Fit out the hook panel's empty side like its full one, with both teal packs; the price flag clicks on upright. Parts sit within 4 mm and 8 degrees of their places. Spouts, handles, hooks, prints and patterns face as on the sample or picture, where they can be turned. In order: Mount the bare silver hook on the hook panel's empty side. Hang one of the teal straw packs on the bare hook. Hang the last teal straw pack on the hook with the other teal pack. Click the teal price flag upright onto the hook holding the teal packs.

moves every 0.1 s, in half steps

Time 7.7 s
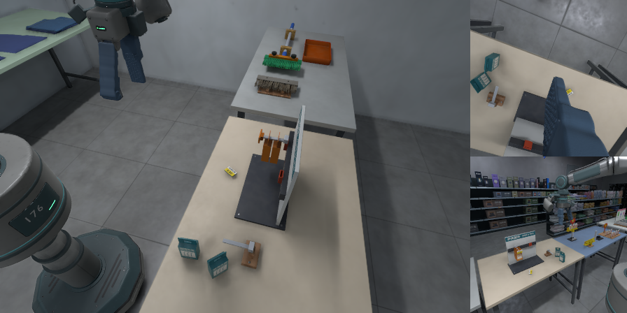C547 R448573374500600500518500598090e356493355

R496498498
B500505500
B501517500
B503533500
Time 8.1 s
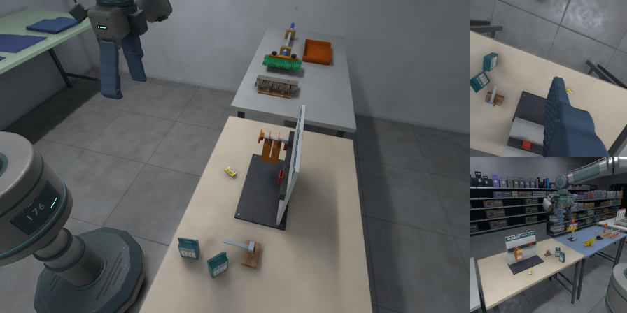C547 R449573375500600501518499598090e357493358

B504547501
B504555501
B504557501
R496496498 B504552501
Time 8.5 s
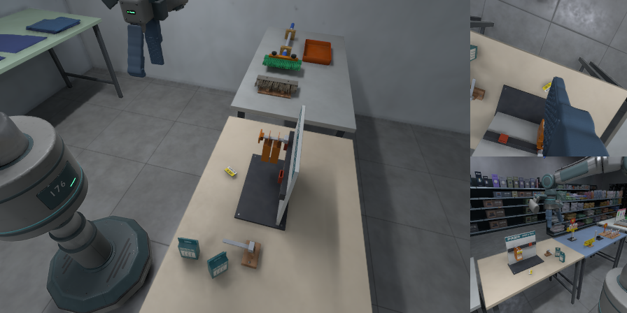C547 R455574400500600500518500598090e362493378

B503541501
B502526501
hold
hold
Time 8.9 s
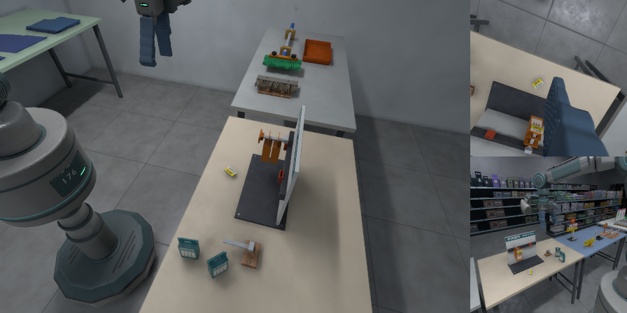C547 R457573409500600500517500598090e365493390

hold
hold
hold
hold
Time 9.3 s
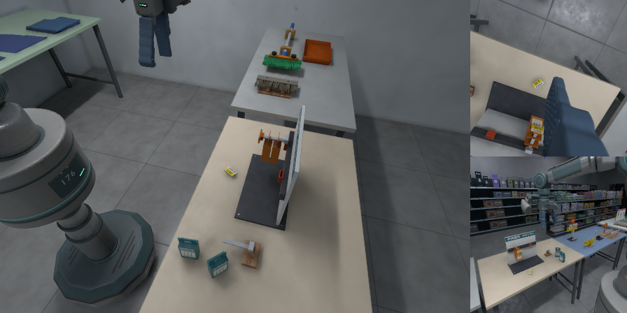C547 R457573409500600500517500598090e365493389

hold
hold
R507510484500500500460
R519524469500500500460
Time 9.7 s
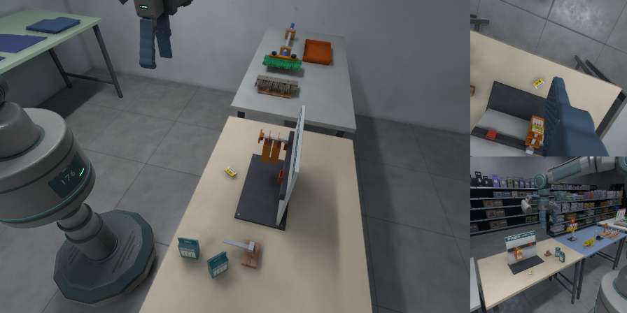C547 R458575407500600500517500598089e366494389

R533542449500500497460
R542554434499502493464
R545560426498502491500
R550560425497502490500
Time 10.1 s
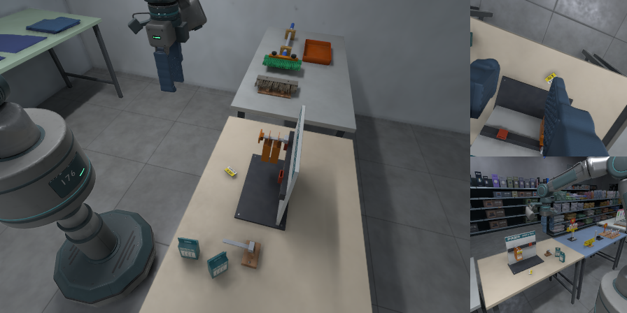C547 R467586394504600500518500598048e372496387

R550562425497502487500
R551562424497502487500
R548562424497502487500
R551560424497502487500
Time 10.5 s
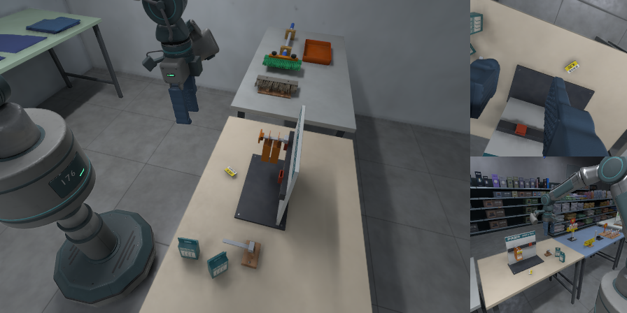C547 R478600379511599498520499598048e381500382

R551562424497502487500
R553562425495502488500
R551562427495502488500
R551562427497502487500
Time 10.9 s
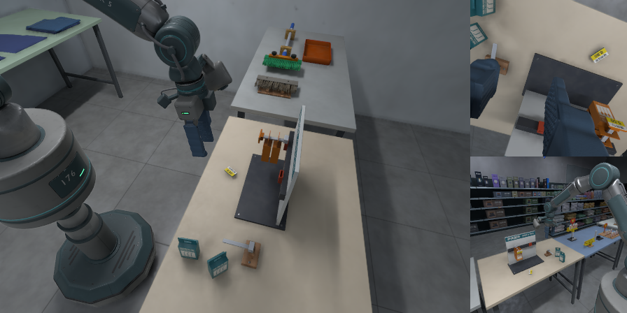C547 R489613364518598496521500598048e391506377

R550562425497502487500
R553560425497502487500
R553562425497502487500
R553560425497502487500
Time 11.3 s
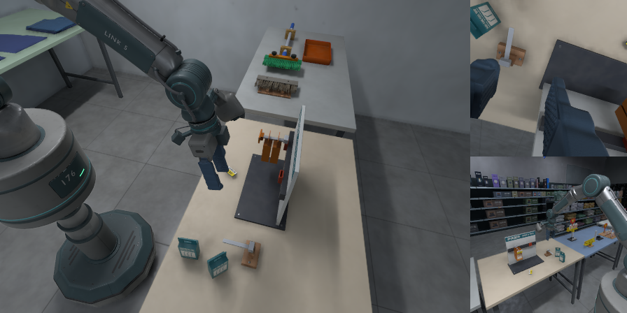C547 R500626348526596495522500598048e400514370

R551562427497502487500
R551560430495502488500
R546556433497502490500
R541548443
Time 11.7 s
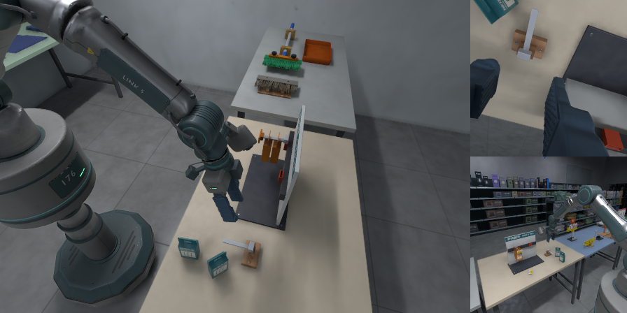C547 R510638334532594493523500597048e410525362

R530536455499500496500
R521524469
R510510484
hold
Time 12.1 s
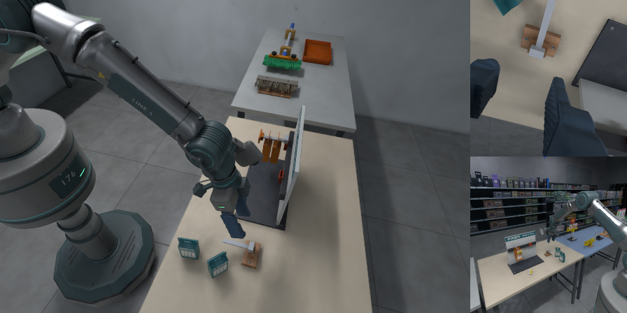C547 R514643328533594493523500597048e414533358

hold
R500496503499500498500
hold
R498498501
hold
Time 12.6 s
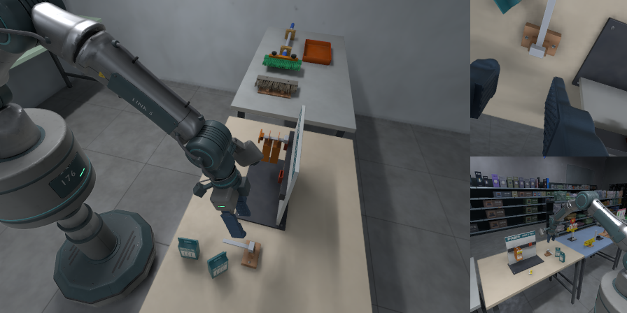C547 R514643328534594492523500597048e414533358

hold
R497496503
R495494504
hold
hold
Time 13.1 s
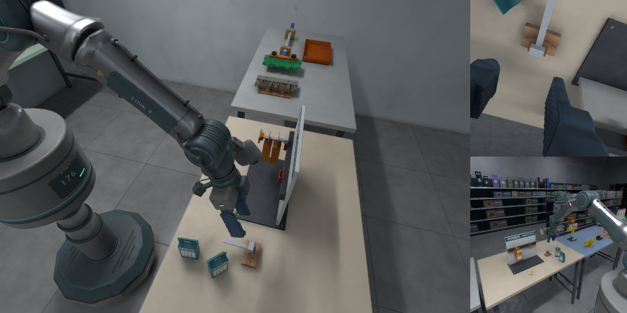C547 R514643329534594492523500597048e414532358

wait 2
R497506500e504516499
R497522500e504532499
R496540501e504548499
R498548501e504556499
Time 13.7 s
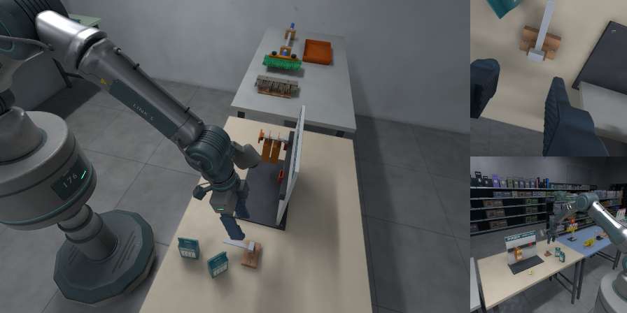C547 R514648328534594492523500597048e414537358

R498548501e504556499
R498540501e504552499
R497524503e503538500
hold
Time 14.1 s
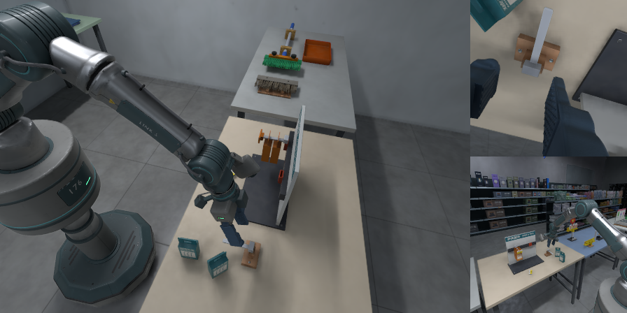C547 R514657328534594492523500597048e414546358

R498498501
R498498501
hold
hold
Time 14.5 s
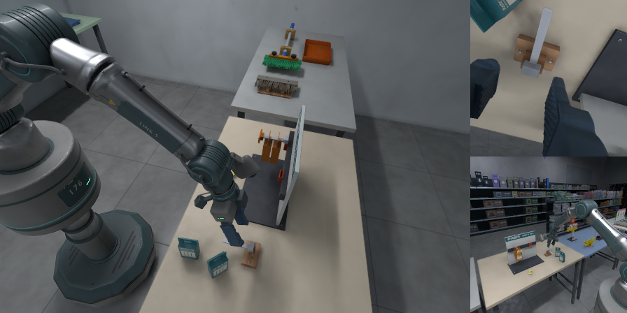C547 R514657329534594492523500597048e414546358

R504510499498502494500
R510524497497502490500
R519544495496502485500
R525554492497502484500
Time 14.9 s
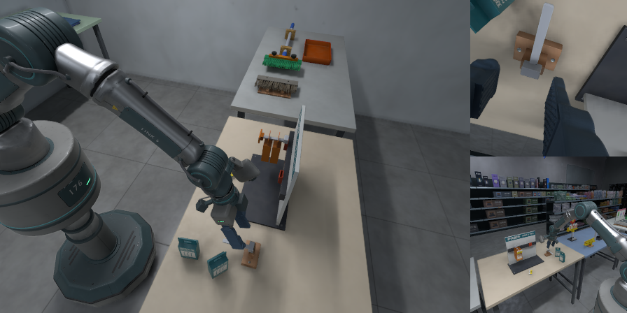C547 R516661328539592490524500597048e415548357

R522556489
R520544489499500496500
R515532490
R509526492
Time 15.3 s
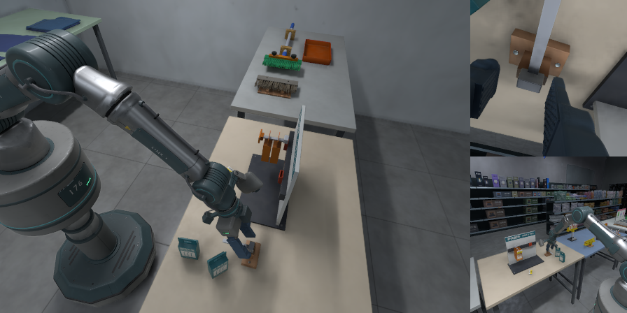C547 R520671326543590489525500597048e419556355

R508520491
R505518493
R503508495
R499502498
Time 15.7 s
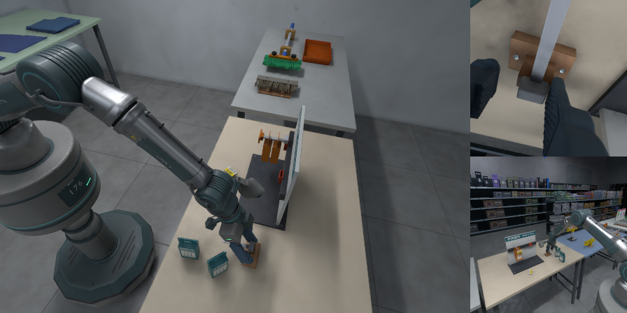C547 R522676324543590489525500597048e421560354

hold
R497496503499500498471
R498496501
R498498501500500500500
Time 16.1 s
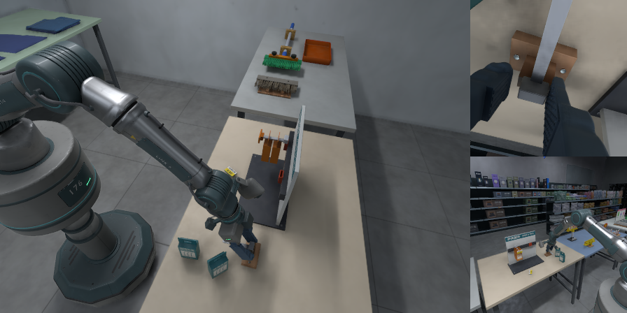C547 R522676324543589489525500597036e421560354

R498498501
hold
R498498501500500500492
hold
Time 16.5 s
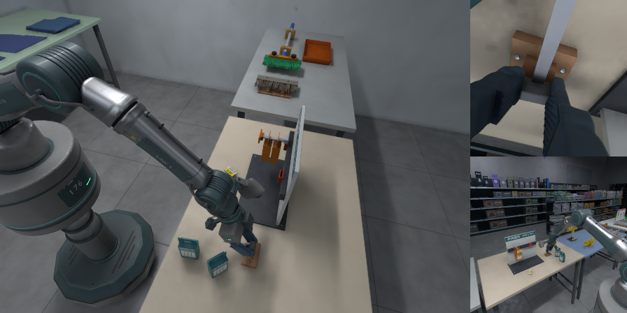C547 R522676324543590489525500597025e421560354

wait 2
R498476501
R498454501
R497430503
R499426508
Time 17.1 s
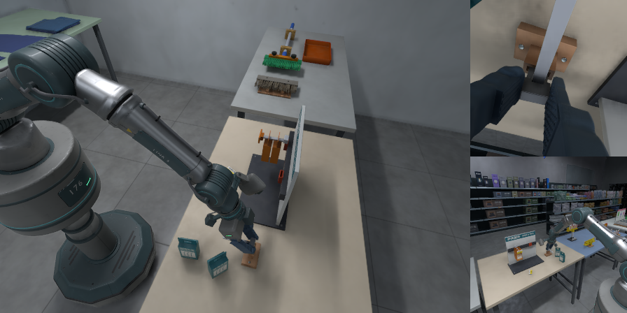C547 R522668324543590489525500597025e419556355

R506424523
R516428544
R522432567
R526434585500500503500
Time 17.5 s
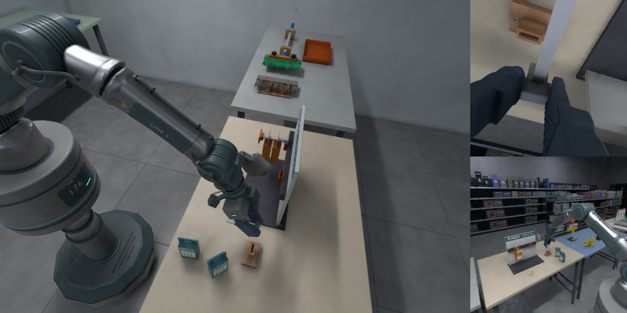C547 R524656330543590489525500597025e417549360

R530434592
R531434591
R530436590501500502500
R528434591
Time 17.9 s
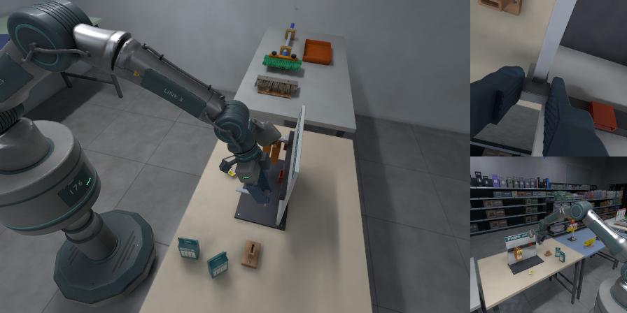C547 R531641350542590489525500597025e417546370

R529436588501500502500
R528442581501500502500
R529458564
R531474544
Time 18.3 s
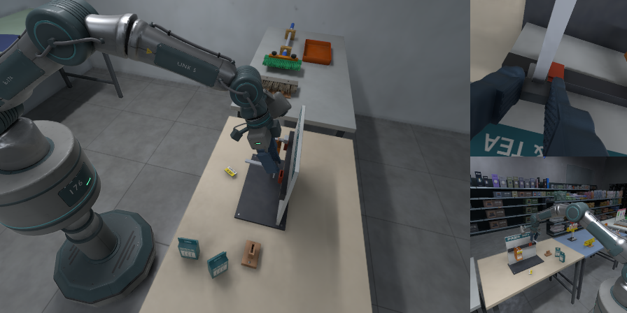C547 R538630366540591489525500597025e419548378

R532494520
R528506503
R516508494
hold
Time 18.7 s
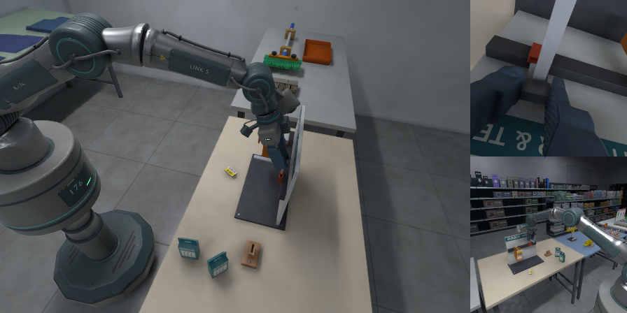C547 R544631369540591490525500597025e423556379

hold
hold
hold
hold
hold
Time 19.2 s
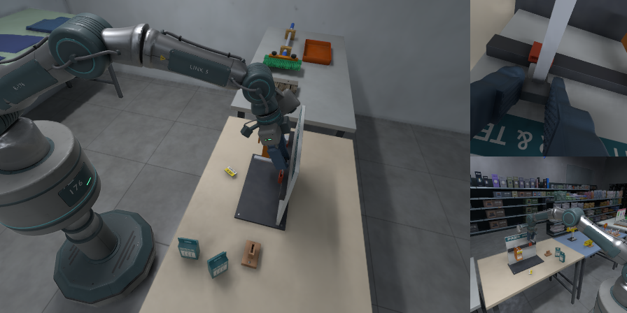C547 R544631369540591490525500597025e423556379

R497498497
hold
hold
hold
R494500499504500499500
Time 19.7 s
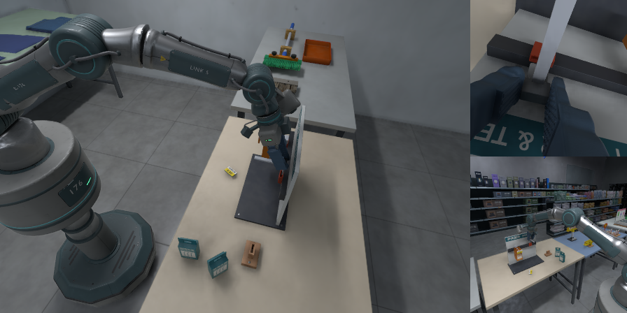C547 R544631368540591490525500597025e423556379

R494504499509498498500
R493510498
R496512498504498499500
R496516501
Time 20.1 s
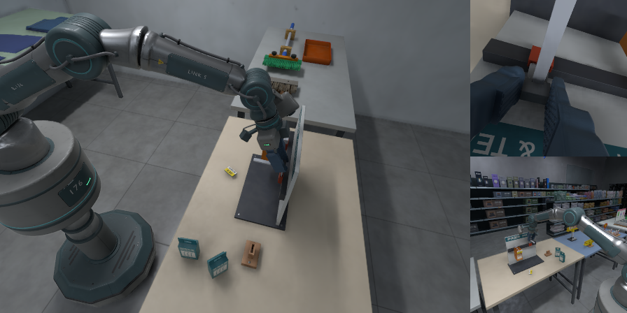C547 R543633368541591494524496597025e423555377

R497518500
R497522500
R497524500
R497524500
